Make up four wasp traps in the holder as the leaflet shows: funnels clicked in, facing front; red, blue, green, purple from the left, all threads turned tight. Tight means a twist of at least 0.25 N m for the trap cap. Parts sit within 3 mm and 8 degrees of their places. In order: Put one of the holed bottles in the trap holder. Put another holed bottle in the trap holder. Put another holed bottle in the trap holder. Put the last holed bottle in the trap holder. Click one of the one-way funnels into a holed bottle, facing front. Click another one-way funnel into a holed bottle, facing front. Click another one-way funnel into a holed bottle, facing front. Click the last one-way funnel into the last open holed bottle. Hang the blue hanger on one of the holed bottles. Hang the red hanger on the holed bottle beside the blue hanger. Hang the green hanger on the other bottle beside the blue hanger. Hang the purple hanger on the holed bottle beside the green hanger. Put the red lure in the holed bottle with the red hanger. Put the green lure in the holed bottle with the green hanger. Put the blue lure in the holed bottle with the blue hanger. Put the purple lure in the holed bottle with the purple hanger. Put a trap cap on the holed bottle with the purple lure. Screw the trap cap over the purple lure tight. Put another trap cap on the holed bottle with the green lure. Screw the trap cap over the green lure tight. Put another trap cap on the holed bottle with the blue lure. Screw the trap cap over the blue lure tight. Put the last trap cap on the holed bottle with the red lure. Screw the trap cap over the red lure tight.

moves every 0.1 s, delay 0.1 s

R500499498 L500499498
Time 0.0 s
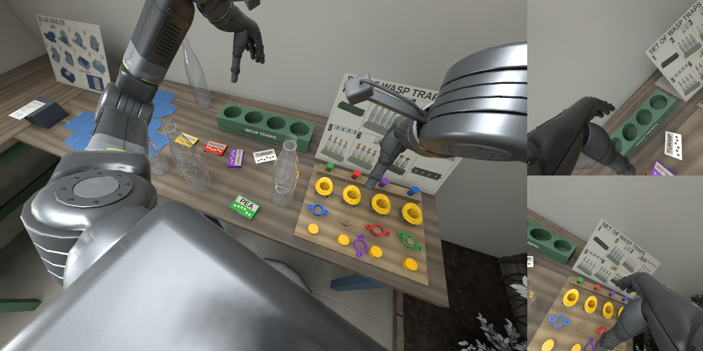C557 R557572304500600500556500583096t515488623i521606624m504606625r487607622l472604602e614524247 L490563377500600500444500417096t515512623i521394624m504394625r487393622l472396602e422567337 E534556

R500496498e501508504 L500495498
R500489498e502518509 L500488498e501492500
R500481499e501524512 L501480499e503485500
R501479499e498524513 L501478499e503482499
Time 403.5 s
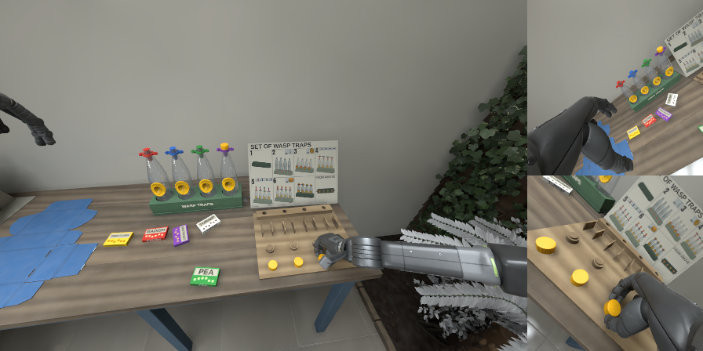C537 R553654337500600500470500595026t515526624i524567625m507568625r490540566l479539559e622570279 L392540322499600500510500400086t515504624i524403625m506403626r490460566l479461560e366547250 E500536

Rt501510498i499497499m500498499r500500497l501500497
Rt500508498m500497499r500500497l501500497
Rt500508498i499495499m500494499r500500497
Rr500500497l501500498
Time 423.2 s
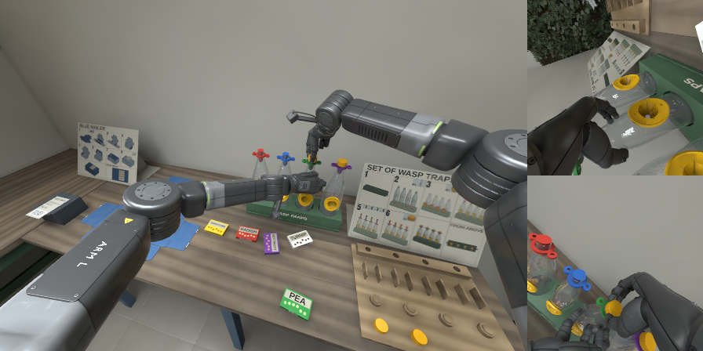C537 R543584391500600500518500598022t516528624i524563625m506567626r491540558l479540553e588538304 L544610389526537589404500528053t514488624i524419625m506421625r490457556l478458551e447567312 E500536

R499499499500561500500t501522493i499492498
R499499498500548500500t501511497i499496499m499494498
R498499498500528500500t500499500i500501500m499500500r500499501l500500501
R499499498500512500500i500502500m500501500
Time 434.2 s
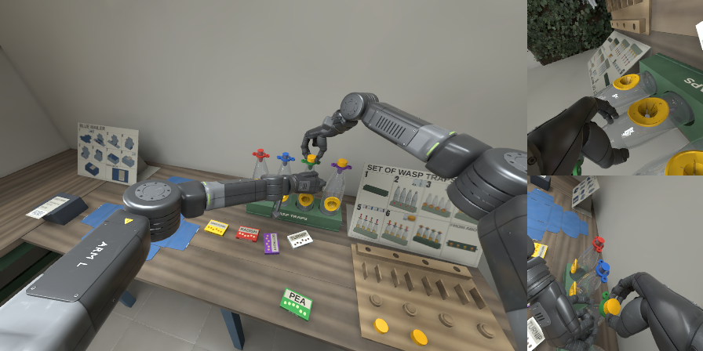C537 R544584391500600500437500578022t515529624i524566625m505565625r490540559l479540553e593546303 L544610389526537589404500528052t515488625i523419625m506422625r490457556l478458551e446567311 E500536

R499499498500510501500
R500498498500515500500r499501499l500501499
R499499498500517500500
R499499499500518500500e501490497
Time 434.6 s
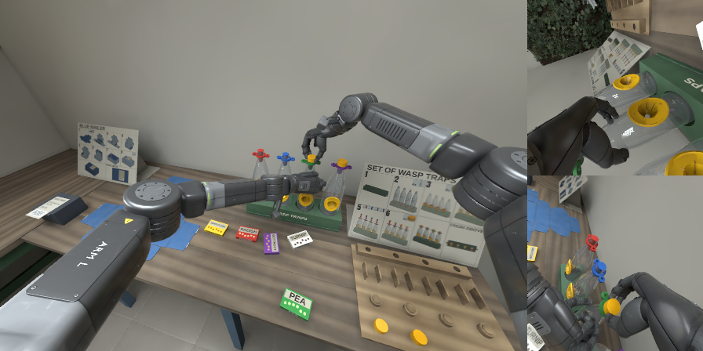C537 R544584391500600500448500586022t515529624i524566625m505565625r490541557l478541551e594545302 L544610389526537589404500528052t515488625i523419625m506421625r490457556l478458551e447567311 E500536

R499499499500518500500r500501499
R499498498500519500500
R499498498500518500500
R499499498500518500500
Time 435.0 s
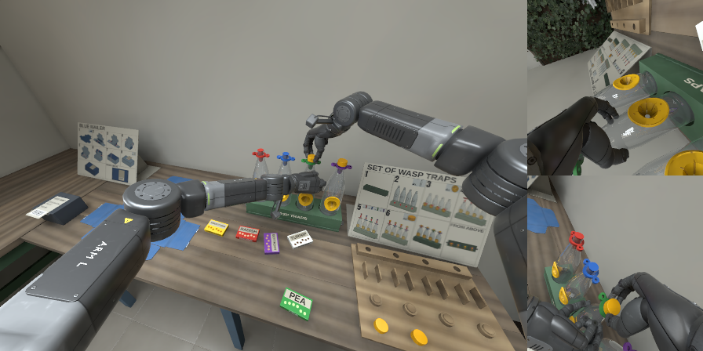C537 R544584391499600500470500595022t515529624i524566625m505565625r490542556l478542551e595541301 L544610389526537589404500528052t514488624i524419625m506421625r490457556l478458551e447567312 E500536

R499499499500518499500
R499498499500518499500
R498498499500518500500
R498498498500518500500e490492503
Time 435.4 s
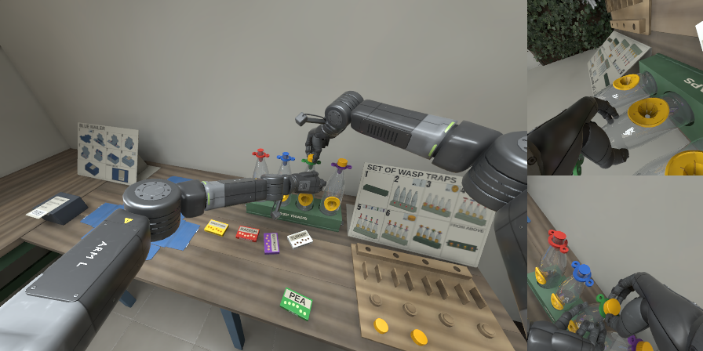C537 R544584391500600500493500600022t515529624i524566625m505565625r490542556l478542551e593538302 L544610389526537589404500528052t514488624i524419625m506421625r490457556l478458551e447567312 E500536

R499499498500519500500
R499498498500518499500
R499499498500518500500
R499498499500518500500
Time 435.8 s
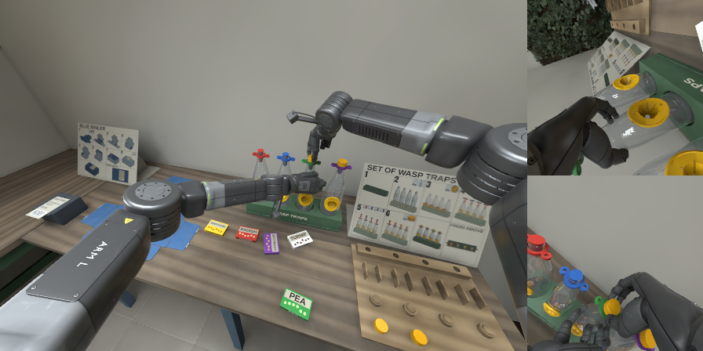C537 R544584391500600500517500599021t512529623i525565625m505566625r490542556l478542551e590536303 L544610389526537589404500528052t514488624i524420625m506421625r490457556l478458551e447567312 E500536

R499499499500519500500t508531487r500501499
R499499499500519499500
R498499498500518499500e481495506
R499498498500518500500 Lt505468493
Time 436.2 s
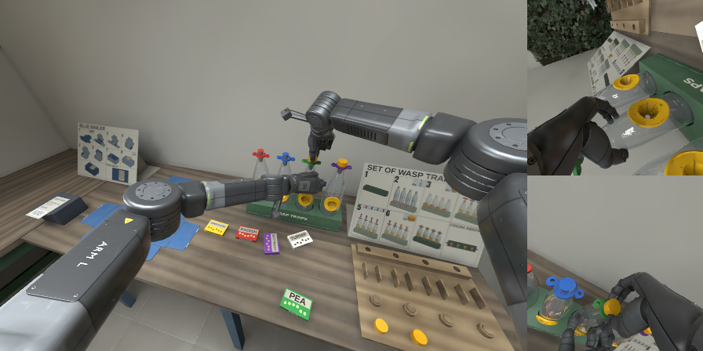C537 R544584391500600501540500592021t512529623i525565625m505566625r490543556l478542551e585535304 L544610389526537589404500529052t514488624i524420625m506421625r490457556l478458551e447567312 E500536

R499498498500518500500t509531487i496484494
R499499499499516500500
R499499499499512500500
R499499499500508500500t513531487
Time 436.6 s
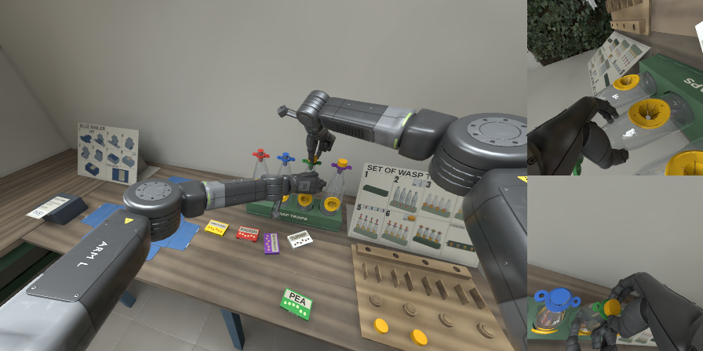C537 R544584391500600500559500581021t510529623i524565625m505566625r490543556l478542551e579534306 L544610389527537589404500529054t513489624i524419625m506421625r490457556l478458551e447567312 E500536

R499498498500507500500
R499498498500507500500
R499498498500507500500 Lt507466493
R499498498500507500500t515532487
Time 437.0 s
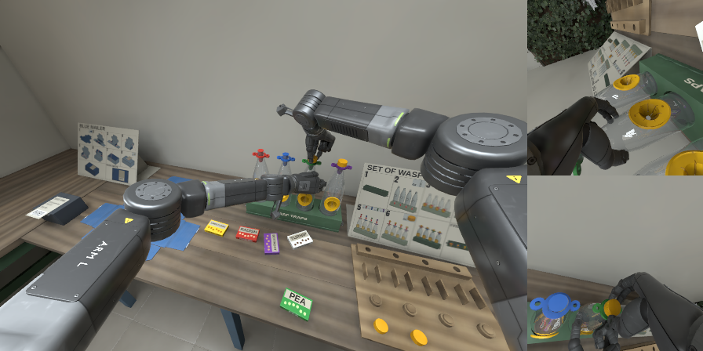C537 R544584390499600500565500576021t510529623i524565625m505566625r490543556l478542551e576534307 L544610389527537589404500529056t513491624i524419625m506420625r490457556l478458551e447567312 E500536

R500498499500507499500
R500498499500507499500
R499499498500499500500 L499499499500500500500
Rt516532486i497483494
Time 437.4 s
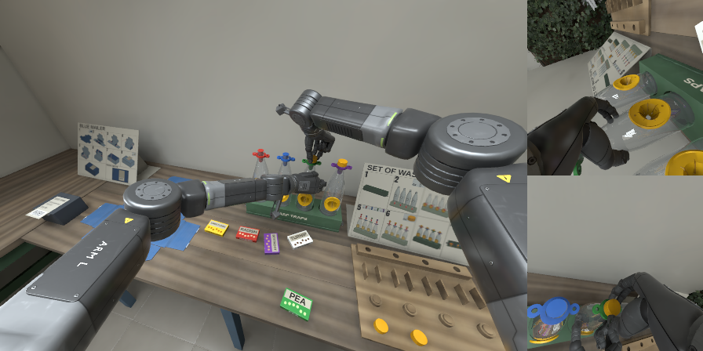C537 R544584390500600500571500571021t510529623i524565625m505565625r490543556l478542551e573534308 L544610389527537589404500529057t514491624i524418625m506420625r490457556l478458551e447567312 E500536

R500498498
hold
Rt509533486m500487494
R498498499500499500500
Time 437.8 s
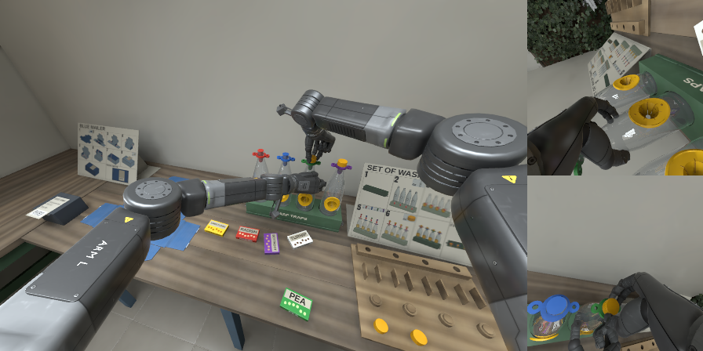C537 R544584390500600500568500573021t518528624i524566625m505563624r490543556l478542551e575534307 L544610389527537589405499530057t515491624i524418625m506420625r490457556l478458551e447566312 E500536

R498498499500494500500
R499498499500488500500t504532486i497480493
R500498499500484500500t501532486m501489495
R500498499500484500500t499523492i498486496m501493497
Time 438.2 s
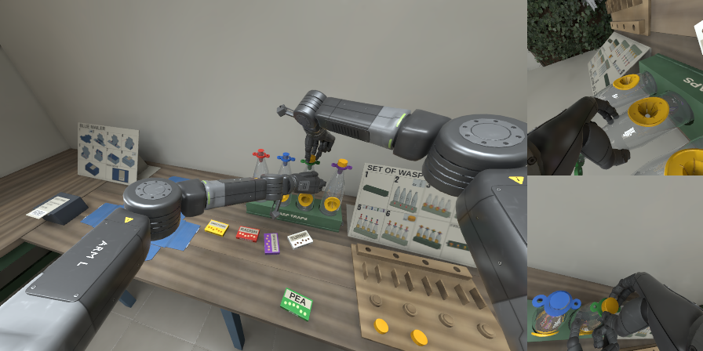C537 R544584390500600500560500580020t523529624i523567625m505561624r490543556l478542551e577534307 L544610389527537589404500529053t516490624i523420625m506422625r490457556l478458551e447567312 E500536

R499498499500489500500t499507498i499496499m500499499 L500499498
Rt498499500i500501500m500501500
R498498499500498500500t498498500i500501500m500502500 Lt503466493
R498499498500494500500t499498500i500501500m500502500
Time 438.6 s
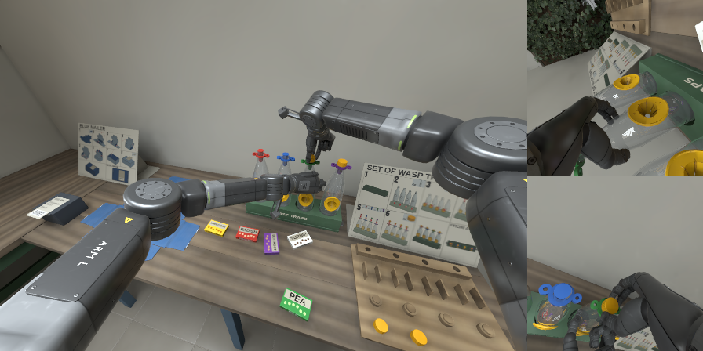C537 R544584391500600500550500587024t523527624i523569625m505562624r490543556l478542551e581535306 L544610389527537589404499529053t516489624i523420625m506423625r490457556l478458551e447567312 E500536

R499499498500476500500t499498500i500502500m500503500e518502495
R499499498500458500500t498493500i500506500m500507500r500499502l500499501
R500499499500448500500t495494500i500506500m501510501r500499504l500499504
R501499499500449501500t494496500i500503500m501507501r500498507l500499503
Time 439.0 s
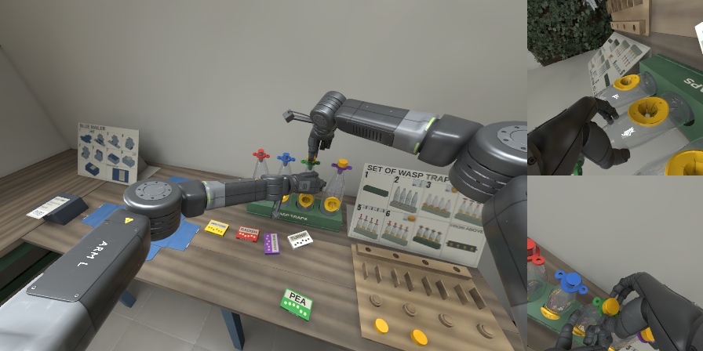C537 R544584390500600500516500599034t522522624i523573625m505568624r490542557l478541551e587536304 L544610389527537589404500529053t516489624i523420625m506422625r490457556l478458551e447567312 E500536

R501499499501466501500i500499500r500499506l501499505
R499499499501484501500t497500500l500500503e506505498
Rr500500502l500500503
Rr500500502 Lt502467493
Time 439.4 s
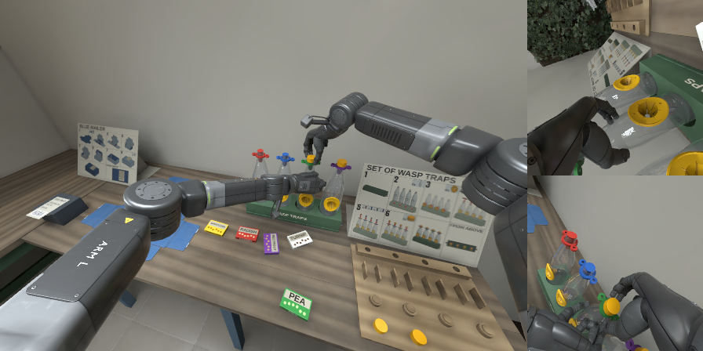C537 R544584390499600500477500597039t516520624i523574625m506573625r490541563l478540557e594541302 L544610389527537589404500529053t516489624i523420625m506422625r490457556l478458551e447567312 E500536

R499498499r500500502
Rl500500501
hold
hold
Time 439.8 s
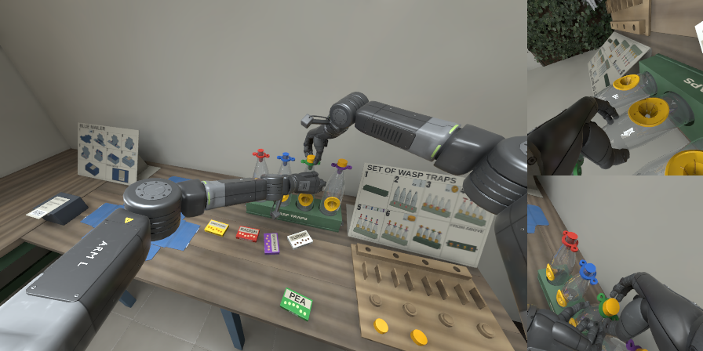C537 R544584391499600500477500597038t515520624i523574625m506573625r490541565l478540558e594540301 L544610389527537589404500529053t515489624i523420625m506422625r490457556l478458551e447567312 E500536

Rl501499501
R498498499500500499500
R497498500
R496498500t500505500i500494500m500495500
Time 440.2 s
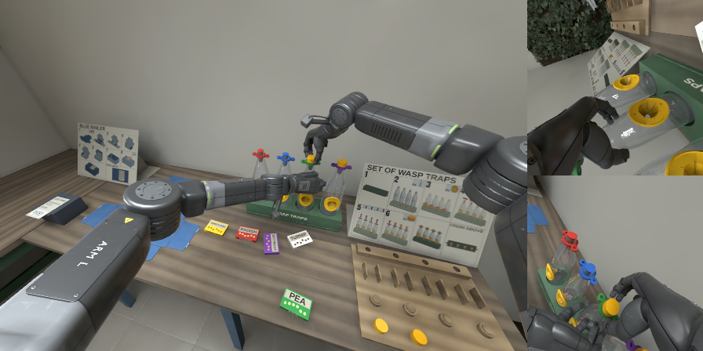C537 R544584391500600500477500597038t515520624i523574625m506573625r490541566l479539559e594540302 L544610389527537589404500529053t515489624i523420625m506422625r490457556l478458551e447567312 E500536

R497499500500500499500t500510500i500489500m500489500
R498499499t500511500i500489500m500489500
Rt500502500i500500499m500500499
Rt501514496i499496498m500498498r500500498l500500499
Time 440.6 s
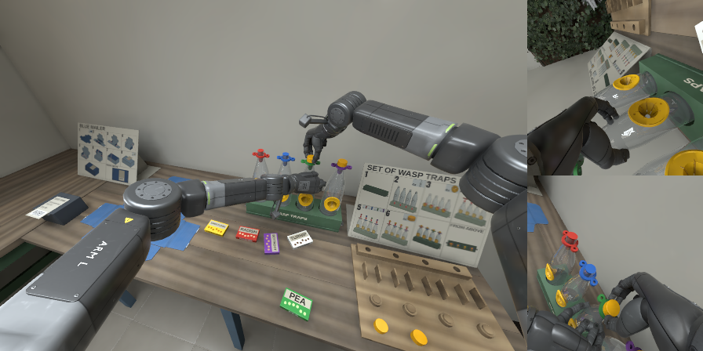C537 R543584391501600500477500597025t515526625i524565626m506565626r490540566l479539559e593540302 L544610389527537589404500529053t515489624i523420625m506422625r490457556l478458551e447567312 E500536

Rt503527490i498490496m500491495r500500497l500500497
Rt503530487i498485495m500487494l501500497
Rt503528489r500500497
Rt503529488i498481494m499483494r500500497l501501498
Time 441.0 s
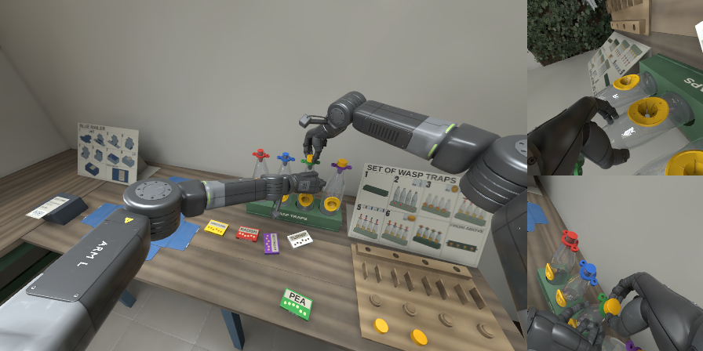C537 R543584391501600500477500597022t515530623i523567625m506566624r490540563l479539556e593540302 L544610389527537589404500529053t515489624i523420625m506422625r490457556l478458551e447567312 E500536

Rl500500498 Lt501467493i499517498
Rt503530488r500500497l500500498
Ri497483494m500485493l500500498
Rr500501497l500501498
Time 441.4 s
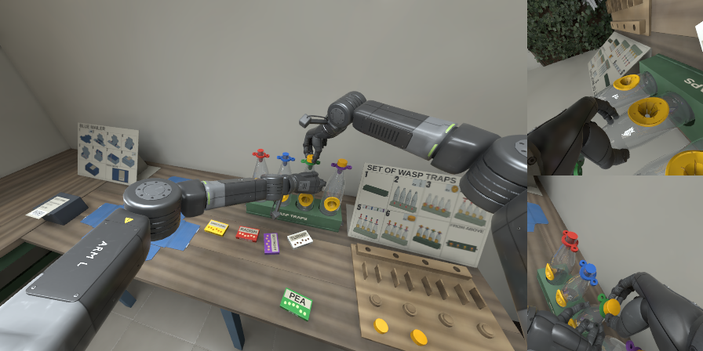C537 R543584391501600500477500597021t515529624i524565625m505565625r490540560l479540554e593540302 L544610389527537589404500529053t515489624i523420625m506422625r490457556l478458551e447567312 E500536

R499498499500501500500
R499498499500507501500
R499498499500513501500t504531487m500486494r499501499l500501499
R498498499500517501500
R498498499500519500500
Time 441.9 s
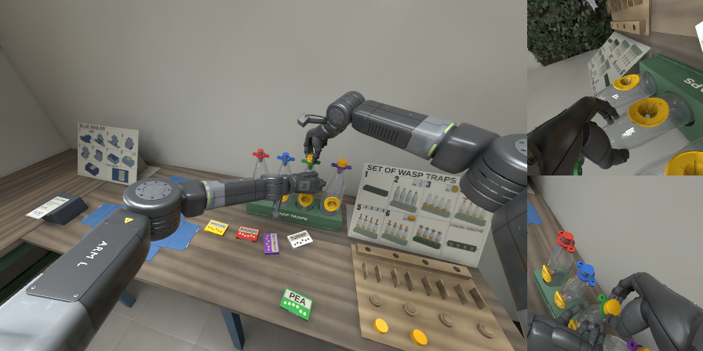C537 R543584391500600500484500599022t514529624i523565625m505565625r490541557l479541552e593539302 L544610389527537589404500529053t515489624i524420625m506422625r490457556l478458551e447567312 E500536

R498499498500519499500r500501499l500501499
R499499498500519499500
R499498499500519500500
R499498499500518500500t511531487m500483493e486493504
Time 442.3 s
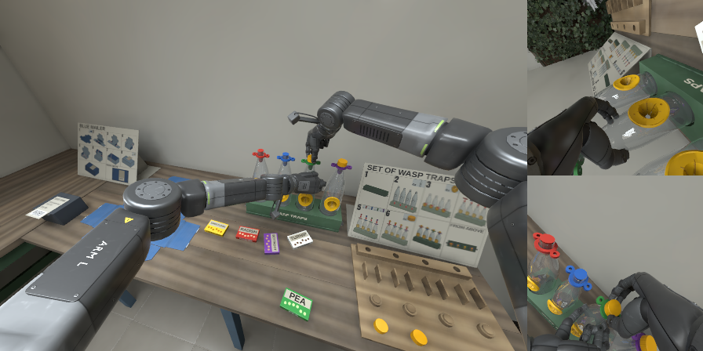C537 R543584391500600500508500600021t510529623i524564625m505566625r490542556l478542551e590537303 L544610389527537589404500530054t514489624i524420626m506422625r490457556l478458551e447567312 E500536

R499498499500514500500
R499498498500511499500t515532487i498486495
R499498498500508499500
R499499499500500500500t517532486m499482492 L499499499500500500500
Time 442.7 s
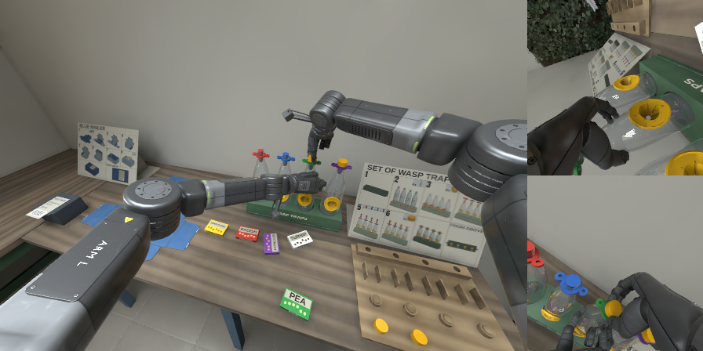C537 R543584391499600500527500596021t507529623i524563624m507567625r490543556l478542551e586535304 L544610388528537588405500530056t513491624i524419626m506421625r490457556l478458551e447566312 E500536

R499499499
Rt518533486
hold
L499498498t505464493i499517497m500514496
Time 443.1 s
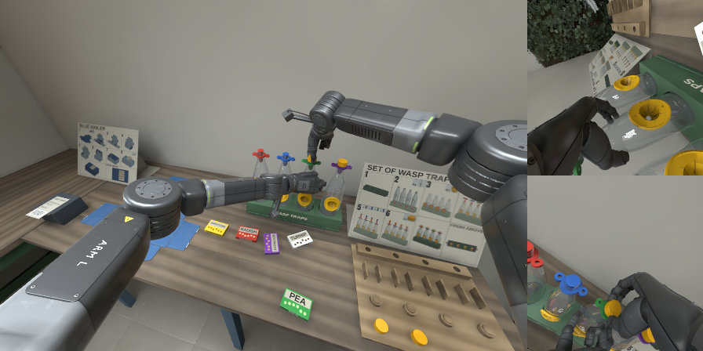C537 R543584391499600500526500597021t509529623i525563624m507567625r490543556l478542551e586535304 L544610389529538588405500531057t513492624i524419626m506421625r490457556l478458551e447566312 E500536

Rt518533486m498482492
R499498499500498500500
R499498499500492500500t519534485i496486495
R499498499500488500500
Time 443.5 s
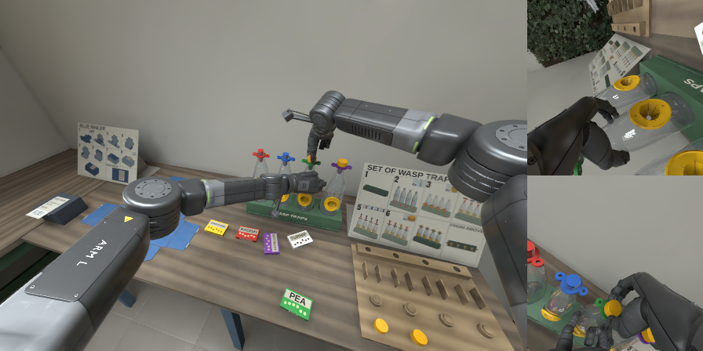C537 R543584391499600500525500597021t510528623i525563624m507566625r490543556l478542551e587535304 L544610388529538588405500531057t514492624i525419625m507421625r490457556l478458551e447566312 E500536

R499498499500486500500
R499498499500486500500
R498499499500486500500t514533486m499485494
R498499499500489500500t506517495i499492498m500493497
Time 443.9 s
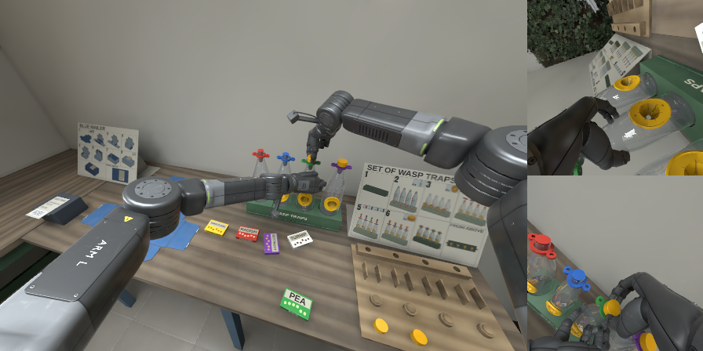C537 R543584391500600500506500600022t515528624i523564625m506565624r490543556l478542551e590537303 L544610388529538588405500531057t514492624i524419625m507421625r490457556l478458551e447566312 E500536

R499498499500494500500t497500500i501500500m500501500 Lt503465494i498516498m499513497
R499498499501497500500t497499500i500501500m501502500 Lt501483499i499508500m500506499
R498498499501498500500t498499500i500501500m500502500 Lt500501500i501500500m501500500
R498498498500498500500t499499499i499502500m500503500 Lt500502500i501499500m500499500
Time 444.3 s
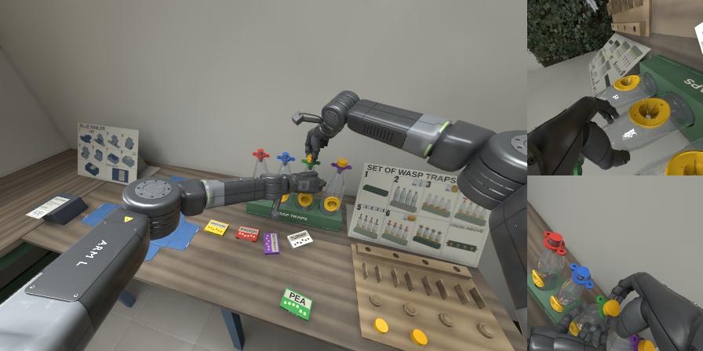C537 R543584391500600500495500600026t515525624i524566625m506566625r490543556l478542551e592538302 L544610388528538588405500530056t515491625i524419625m506421625r490457556l478458551e447566312 E500536

R499498498500498500500t500498499i500503500m500504500 Lt500502500i500498500m500498500
R499498499500498500500t500491499i500509500m500509500r500498503l500500502 Lt500502500i500497500m500497500
R499499499t501490500i500510500m500510500r500498506l501498505 Lt500503500i500496500m500497500
Rt501493501i500508500m500507501r500498506l501497506 Lt500506500i500492500m500491500r500501502l500500502
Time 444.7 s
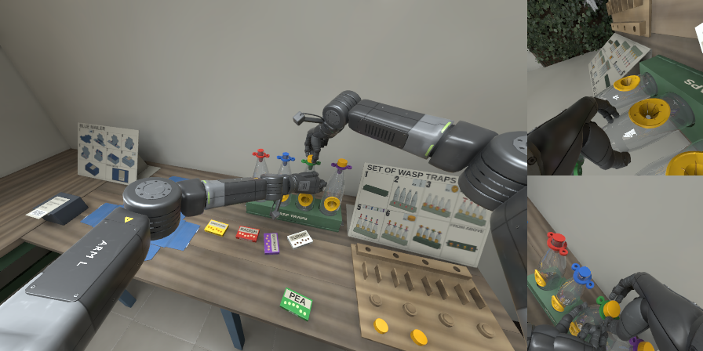C537 R543584391499600500492500600034t514522624i523570625m506571625r490542557l478542551e592539302 L544610388528538588405500530062t515495625i524417625m507419625r490457556l478458551e447566312 E500536

Rr500500503l500499503 L498498499r500502506l501502505
Rr500500502l500500502 L496496495t500503500i499494500m500492500r500501504l501503506
Rr500500502l500500502 L493492489500498500500t500504500i499493500m500491500r500503504l500501503
L491489483m500493500r500502504l500500502
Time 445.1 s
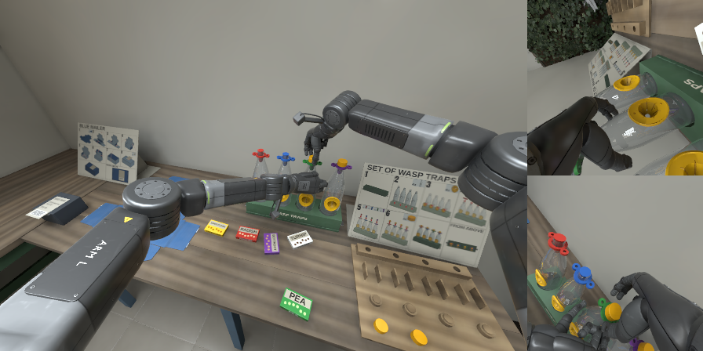C537 R543584391499600500492500600049t515515624i523578625m506579626r490540562l478540556e592539302 L544610388528538588405500530076t514500625i524409625m507410625r490459561l478460555e446566312 E500536

Rt500501500r500500502 L490488480501497500500l500500502
Rr500500502l500500501 L490487479
L491487478r500499502
L493488480l501500501
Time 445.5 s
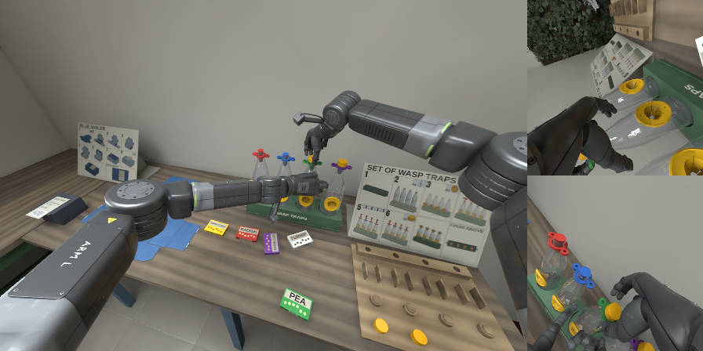C537 R543584391499600500492500600048t515515625i523578625m506579626r490540565l478540558e592539302 L541606381525537590404500527085t514504625i524403626m507403625r490461564l478460558e438567311 E500536

Rl501499501 L495491484
L497494490
Ll500501501
hold
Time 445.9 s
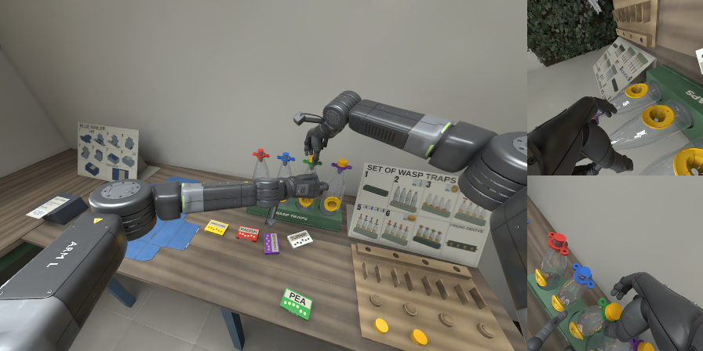C537 R543584391499600500492500600048t515515625i523578625m506579626r490540566l479539560e592539302 L539603376525537590404500527086t514504625i524403626m507403625r490460566l479460559e433566311 E500536

hold
hold
R500499498t500501500m500499500
R502499496
R505499495500500499500t500506499i500497500m500497499r500500499l500500499
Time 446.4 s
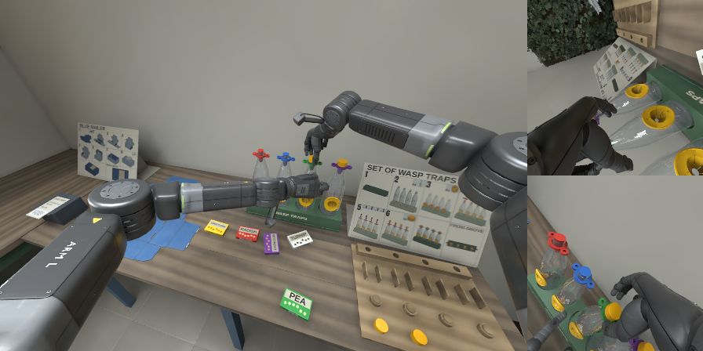C537 R543584391499600500492500600047t515516625i523578625m506578626r490540566l479539560e592539302 L539602375525537590404500527086t514504625i524403626m507403625r490460566l478461560e433566311 E500536

R504498495t500502500i500498500m500497500r500500501l500501500
R502498497t500503500m500498500r500501500l500501500
Rt500508499i500496499m500495499r500500498l500500499
Rt500501500i500499500m500499500r500500499l500499500
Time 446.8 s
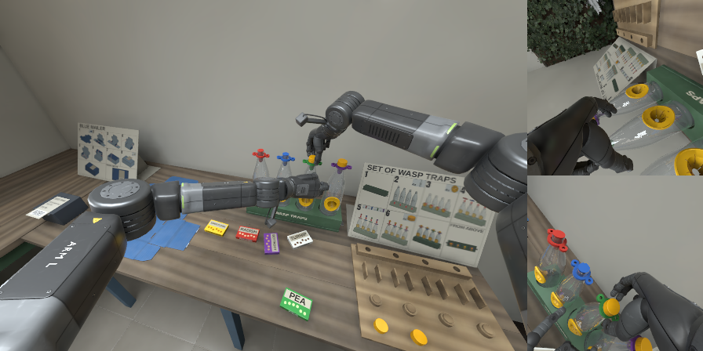C537 R545584390500600500492500600041t515519624i523576625m506575625r490541566l479540560e594539302 L539602375525537590404499527086t514504625i524403626m507403625r490460566l478461560e433566311 E500536

Rt500505499i500497500m500497499r500500499l500500499
Rt500499501i500500501m500499501r500500501l500500501
Rt500506500i500494500m500493500
Rt500509500i500489500m500489500r500500501
R499499499t500503500i500498500m500499500
